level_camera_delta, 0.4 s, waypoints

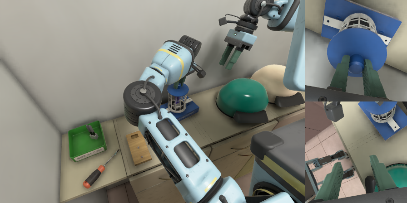R 265 363 554, -35 90 -26, -9 24 97, 46. L 92 492 597, -11 98 17, -83 0 -56, 22. Base. Camera 690, -4 71 71, 100 6 0

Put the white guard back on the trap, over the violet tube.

R500500500 L499512500500500500478
